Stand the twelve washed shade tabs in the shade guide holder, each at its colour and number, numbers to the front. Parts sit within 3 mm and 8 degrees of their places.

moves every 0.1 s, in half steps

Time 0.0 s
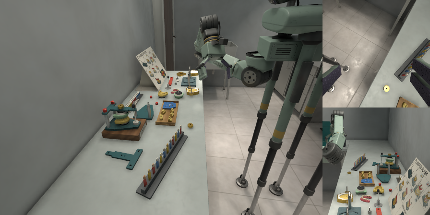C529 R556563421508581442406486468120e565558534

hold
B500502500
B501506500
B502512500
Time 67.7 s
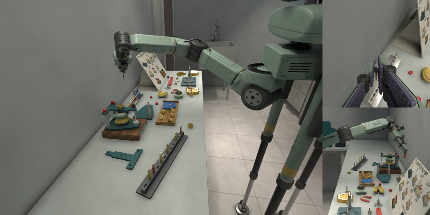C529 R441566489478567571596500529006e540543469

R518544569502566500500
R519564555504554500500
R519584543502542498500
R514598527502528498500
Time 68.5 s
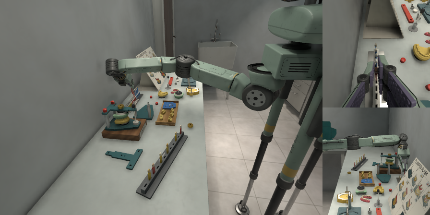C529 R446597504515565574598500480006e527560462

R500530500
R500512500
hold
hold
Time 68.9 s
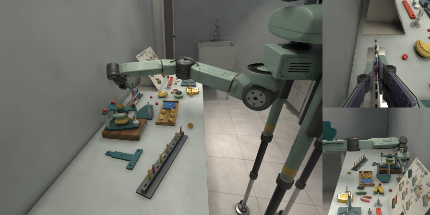C529 R446601503515566574598500480006e527562463

hold
R500502500
R500506502
R500510502
R502512502
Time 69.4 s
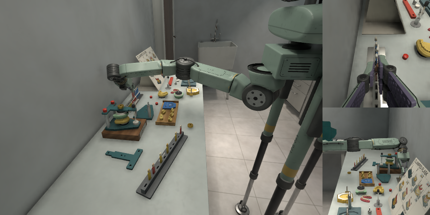C529 R446602504515566574598500480006e527563463

R502512500
R500512500
R500512500
R500512500
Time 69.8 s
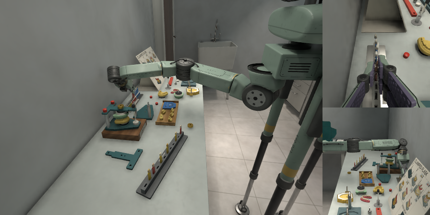C529 R446605504515566574598500480006e527564463

R500510500
R500510500
R500510500
R500512500
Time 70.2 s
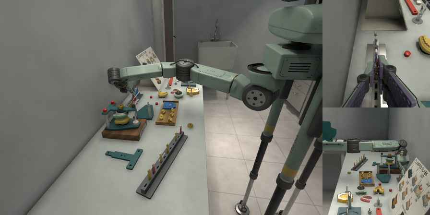C529 R446607504515566574598500480006e527565464

R500510500
hold
hold
R500500500500500500514
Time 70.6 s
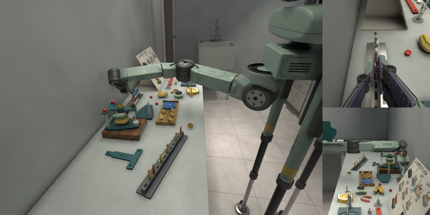C529 R446608504515566574598500480006e527566464

hold
hold
hold
hold
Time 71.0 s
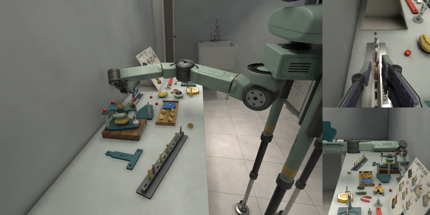C529 R446608504515566574598500480021e527566464

hold
R500498500
R500488500
R500474500
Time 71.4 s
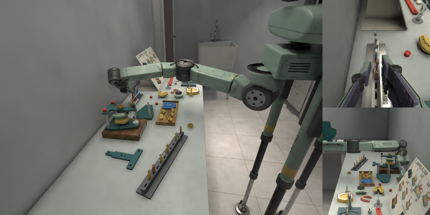C529 R446607504515566574598500480021e527565464

R500448498
R500424494500498500500
R501404482500490500500
R502400466500480500500
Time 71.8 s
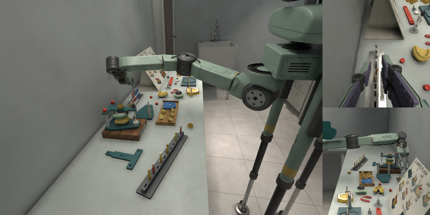C529 R446590501511566575599500485021e528557463

R503408448500470500500
R506428430502460500500
R507456408502450500500
R510480394500442500500
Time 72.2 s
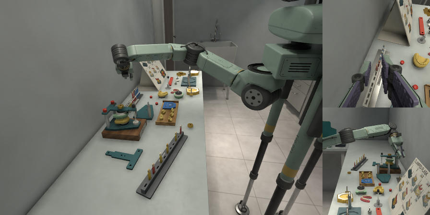C529 R448577484486565575598501517021e538547469

R515492385500436498500
R519500381500434498500
R521502377500432500500
R521502375500432500500
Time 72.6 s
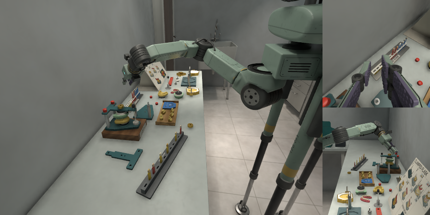C529 R452576459453564561579500562021e550543477

R523502377500432500500
R527504377498432500500
R531504378498430500500
R531502378498432500500
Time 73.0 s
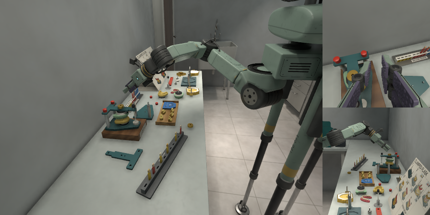C529 R458576433429563531540499592021e558546483

R536502374498432500500
R538502372498430500500
R542502374498428500500
R542502374498430502500
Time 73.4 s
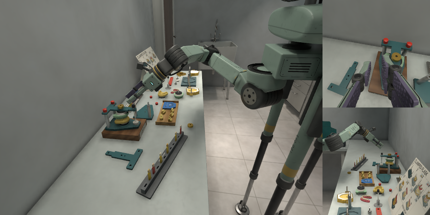C529 R467576407423563493490499600021e561553486

R546504372498430502500
R548510371498430500500
R550526369498430500500
R552542373498432500500
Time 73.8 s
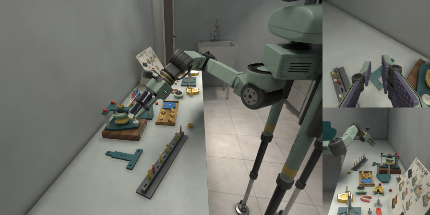C529 R477580380435563457444499583021e556561486

R553566379496434500500
R546576395496442500500
R539576412498452500500
R532570428498462500500
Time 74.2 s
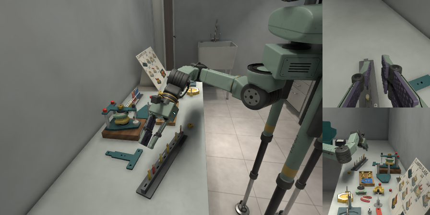C529 R487595359457562435416500555021e546574482

R523548453498474500500e479532485
R514530473498486500500e490514493
R507514488500494500500e494506496
hold
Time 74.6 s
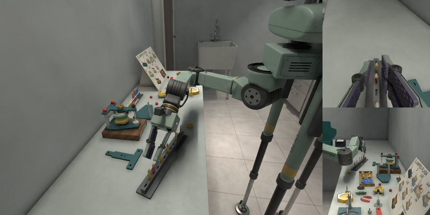C529 R490601353463562430411500547021e543579479

hold
R498498500
R498502500
R498512500
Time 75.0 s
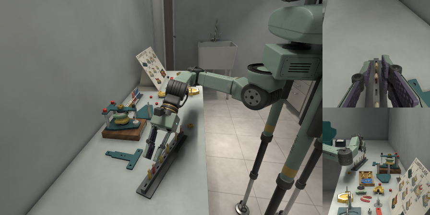C529 R489601353463562430412500547021e543579479

R498524500
R500532500
R500534500
R500528500
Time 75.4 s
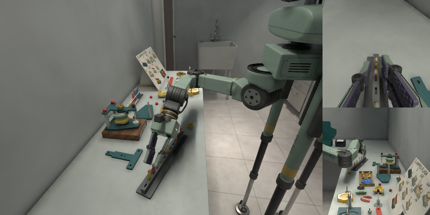C529 R489608353463562430412500547021e543583479

R500520500500500500480
hold
hold
R500500500
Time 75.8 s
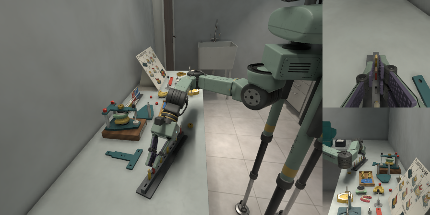C529 R489610353463562430412500547009e544585480

hold
hold
hold
hold
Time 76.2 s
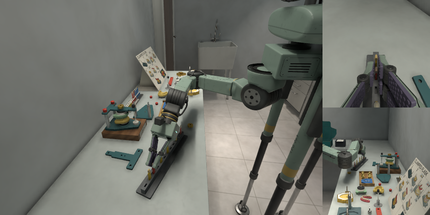C529 R489610353463562430412500547006e544585480

R500498500
R500490500
R500476500
R500452500
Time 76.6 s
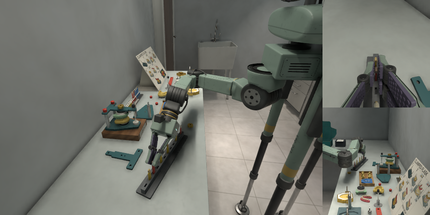C529 R489606353463562430412500547006e544583479

R500428500
R498402502
R496390506500502500500
R487386517500510500500
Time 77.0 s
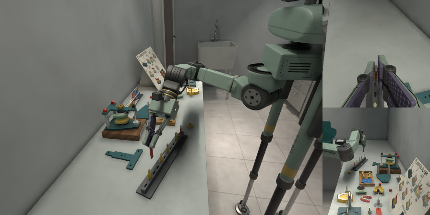C529 R488585354462562431412500548006e542572479

R474390535500518500500
R461408556498528500500
R447430575498540500500
R434460594500550500500
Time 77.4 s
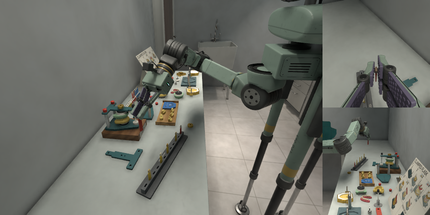C529 R479567367447562442426501568006e547559480

R425480612500560502500
R425494622500566502500
R426500626500570500500
R433502624502568500500
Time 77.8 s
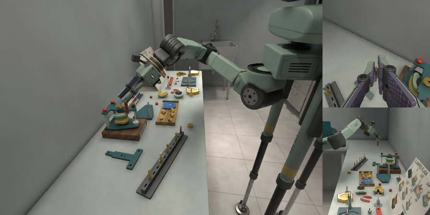C529 R463566393426562472466501594006e557550483

R437502622502568500500
R443500625502570500500e497470488
R449502621502570500500e477494487
R453502621502570500500
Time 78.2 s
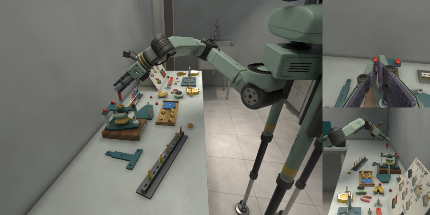C529 R452566419422562512515501599006e557544481

R459504620500570500500e482460471
R465500620502570500500
R469500620502570500500
R475504615502568500500
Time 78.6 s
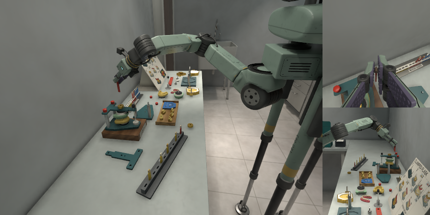C529 R445566442435562544557500582006e552537475

R481504615502568500500
R487502617502570500500
R491502620500570500500
R497506616502570500500
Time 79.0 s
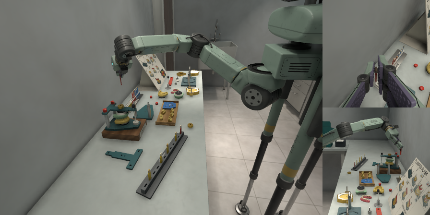C529 R442566470469562572592501539006e542537467

R503512614502568500500
R508528603502562500500
R511546593502556500500
R512568575502546498500
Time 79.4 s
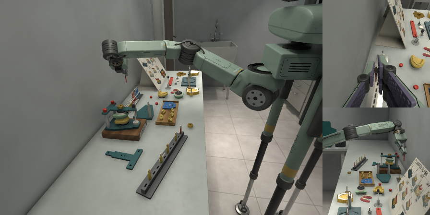C529 R443572491503562578600501496006e531543460

R511586557502534498500
R508600539502524500500
R503600522500514500500
R500586508
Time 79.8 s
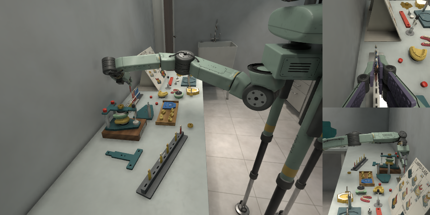C529 R445592499516562577598500480006e526554458

R500570502
R502546500
R500526500500500500500
R500512500
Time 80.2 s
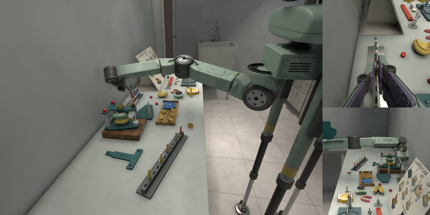C529 R445601499516562577598500480006e525559460

hold
hold
hold
R500502500
R500508500
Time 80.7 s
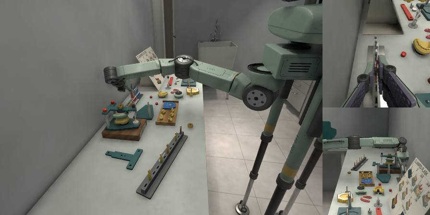C529 R445602499516562577598500480006e525560460

R500510500
R502510502
R502512500
R500512500
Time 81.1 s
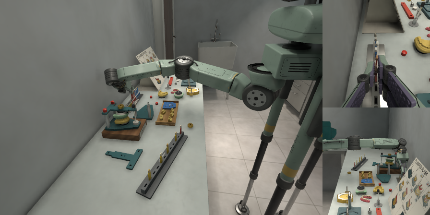C529 R445604499516562577598500480006e525561460

R500512500
R500512500
R500512500
R500512500
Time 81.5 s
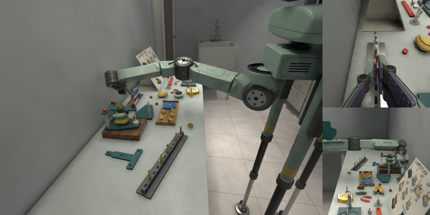C529 R445606499516562577598500480006e525562461

R500510500
R500510500
R500508500
hold
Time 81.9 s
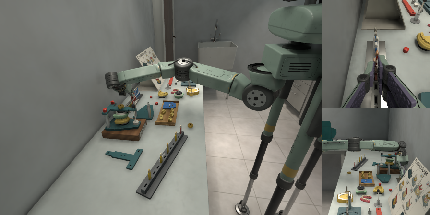C529 R445608499516562577598500480006e525563461

hold
hold
R500500500500500500514
hold
hold
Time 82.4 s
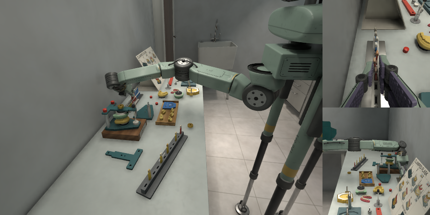C529 R445608499516562577598500480014e525563461

hold
hold
hold
R500494500
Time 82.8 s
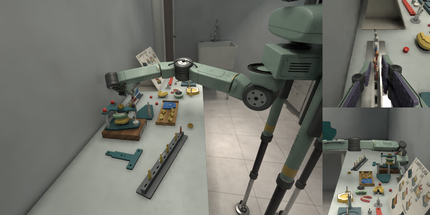C529 R445608499516562577598500480020e525563461

R500480500
R500458498500496500500
R498434494500490500500
R497420486500480500500
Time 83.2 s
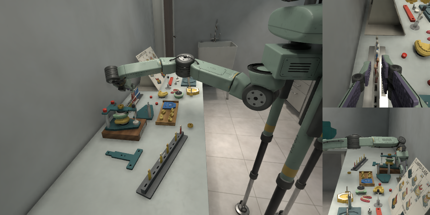C529 R445598498512562578599500485020e527558461

R495420476500468500500
R498440466498454500500
R501468456498442500500
R507486442498428500500
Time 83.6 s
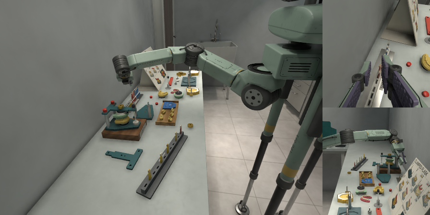C529 R445587490483562577598500522020e538548470

R516496431498418498500
R528502426496414498500e614514577
R537502422496416498500e614540575
R547502419496416500500e620542565
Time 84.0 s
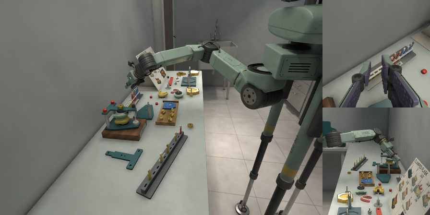C529 R451587473443564552567500574020e562548485

R557500411498412498500
R567500410498412498500
R576502404498412498500
R586502401498414498500
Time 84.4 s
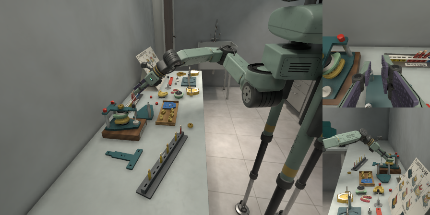C529 R467587453424565508510499600020e587556494

R596500396498414498500
R607500392498414498500
R617502385498412496500e558586507
R623512385498414496500e534596504
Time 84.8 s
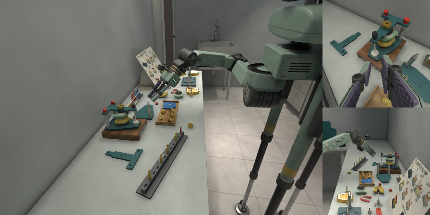C529 R490587430435566463450499587020e605569496

R623528387498418496500
R612544402498430498500
R597556418498442498500
R574554438500456498500
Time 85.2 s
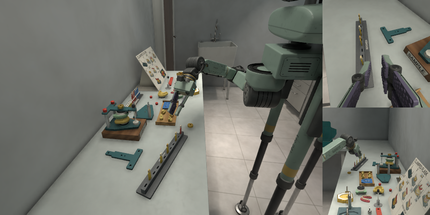C529 R513597411458567438417499555020e609587495

R549540459500472498500
R527522478500484498500
R511508491
hold
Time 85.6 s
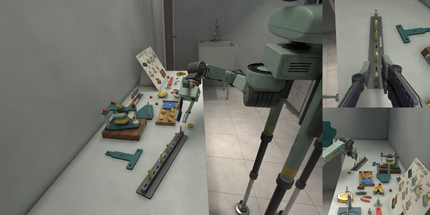C529 R518601407465567435412499547020e609592494

hold
hold
R500512502
R498526502
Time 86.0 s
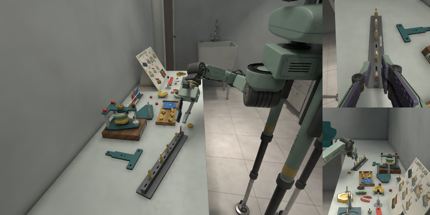C529 R518603407465567434412500547020e609593494

R498534500
R498534500
R500528500
R502520500500500500480
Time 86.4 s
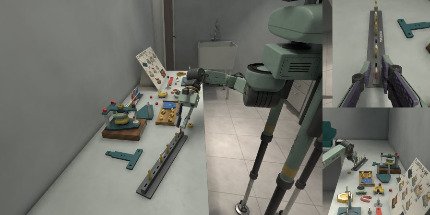C529 R517609407465567434412500547020e611597493

hold
R500502502
hold
hold
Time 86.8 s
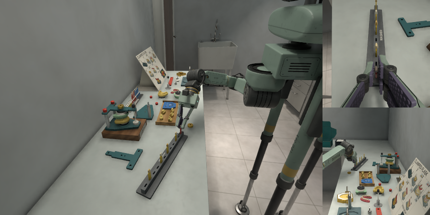C529 R517610407465567434412500547007e611598493

hold
hold
hold
R500498500
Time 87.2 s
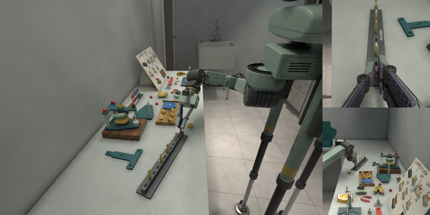C529 R517610407465567434412500547006e611598493

R500488500
R500474500
R500448500
R500424500
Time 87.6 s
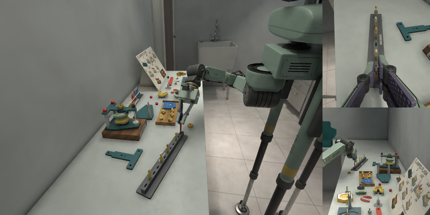C529 R517602407465567435412500547006e610594494

R498406500
R492402504498502500500
R475414517498512500500
R456436533498522500500
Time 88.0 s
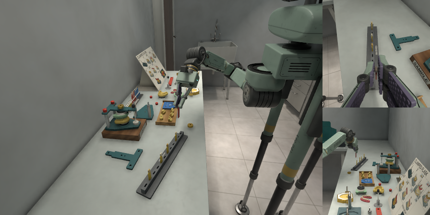C529 R514583410462567437415500552006e604581496

R433462552498536500500
R412484569500548500500
R391496588500564500500
R378500599500574502500
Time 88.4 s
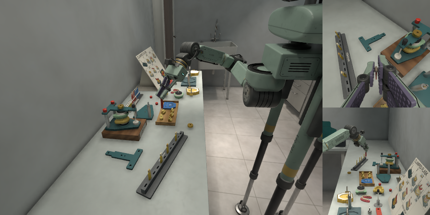C529 R494580425442567455440501580006e604570496

R375500607502582502500
R381500607502584502500
R392500602502584502500e446394473
R400500598502584502500e417436479
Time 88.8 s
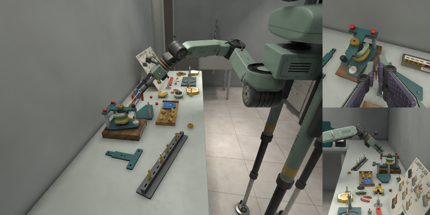C529 R469580447427568496495501600006e596548493

R408498597502588502500e391482486
R418498591502586502500e379498481
R429500588502586502500e373506472
R439500583502586500500e376496461
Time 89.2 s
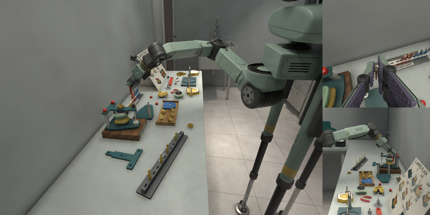C529 R454579464435567535548501588006e572546488

R449502579502584500500
R457500576502584500500
R470500570502584500500
R478502567502584500500
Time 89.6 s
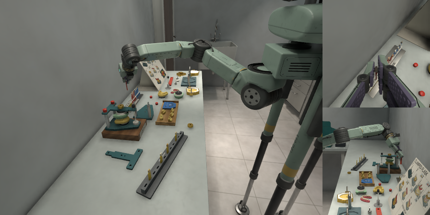C529 R444579482472568568593501537006e548544476

R488502561504578500500
R497506552504568500500e418512427
R502516540502558500500
R504530528502544500500
